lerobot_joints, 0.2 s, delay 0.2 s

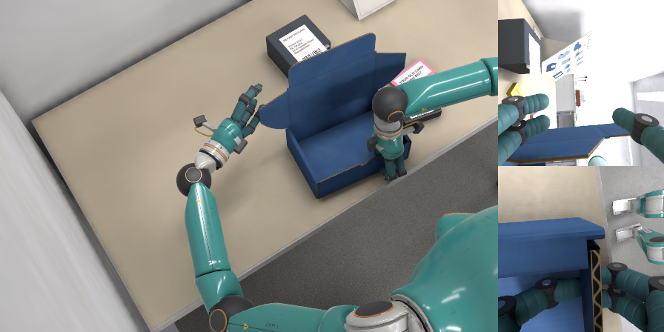R joints 78 41 -66 101 -103 89 82, 426 -73 805, -9 3 -100, -99 14 9, 0, tips 0 -7 127, 12 8 129, -12 9 129. L joints 52 43 -21 75 -47 47 -87, 640 121 994, 41 -91 2, -11 -3 99, 60, tips 0 39 138, 12 -38 139, -12 -38 139. Torso joints 451. Base. Camera -159 493 2315, 44 -18 -88, -52 -85 -9
{"right_j1.pos": 77.5, "right_j2.pos": 41.3, "right_j3.pos": -66.4, "right_j4.pos": 100.9, "right_j5.pos": -103.1, "right_j6.pos": 89.0, "right_j7.pos": 81.8, "right_grip.pos": 0, "right_thumb_x.pos": 0.0, "right_thumb_y.pos": -7.0, "right_thumb_z.pos": 127.0, "right_index_x.pos": 11.5, "right_index_y.pos": 8.2, "right_index_z.pos": 128.8, "right_middle_x.pos": -11.5, "right_middle_y.pos": 8.7, "right_middle_z.pos": 128.8, "left_j1.pos": 51.9, "left_j2.pos": 42.5, "left_j3.pos": -20.9, "left_j4.pos": 74.5, "left_j5.pos": -46.5, "left_j6.pos": 46.8, "left_j7.pos": -86.9, "left_grip.pos": 47, "left_thumb_x.pos": 0.0, "left_thumb_y.pos": 39.1, "left_thumb_z.pos": 137.8, "left_index_x.pos": 11.5, "left_index_y.pos": -38.1, "left_index_z.pos": 138.9, "left_middle_x.pos": -11.5, "left_middle_y.pos": -37.6, "left_middle_z.pos": 138.7, "t1.pos": 451.1, "forward.pos": 0.0, "left.pos": 0.0, "turn_left.pos": 0.0}

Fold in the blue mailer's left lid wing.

{"right_j1.pos": 76.8, "right_j2.pos": 41.5, "right_j3.pos": -66.8, "right_j4.pos": 100.3, "right_j5.pos": -103.3, "right_j6.pos": 88.8, "right_j7.pos": 81.5, "right_grip.pos": 0, "right_thumb_x.pos": 0.0, "right_thumb_y.pos": 6.4, "right_thumb_z.pos": 118.2, "right_index_x.pos": 11.5, "right_index_y.pos": -5.0, "right_index_z.pos": 122.4, "right_middle_x.pos": -11.5, "right_middle_y.pos": -4.0, "right_middle_z.pos": 121.7, "left_j1.pos": 43.8, "left_j2.pos": 50.4, "left_j3.pos": -22.4, "left_j4.pos": 90.8, "left_j5.pos": -46.6, "left_j6.pos": 37.5, "left_j7.pos": -73.7, "left_grip.pos": 48, "left_thumb_x.pos": 0.0, "left_thumb_y.pos": 39.2, "left_thumb_z.pos": 137.8, "left_index_x.pos": 11.5, "left_index_y.pos": -38.3, "left_index_z.pos": 139.2, "left_middle_x.pos": -11.5, "left_middle_y.pos": -37.9, "left_middle_z.pos": 138.8, "t1.pos": 450.5, "forward.pos": 0.1, "left.pos": 0.2, "turn_left.pos": 0.0}
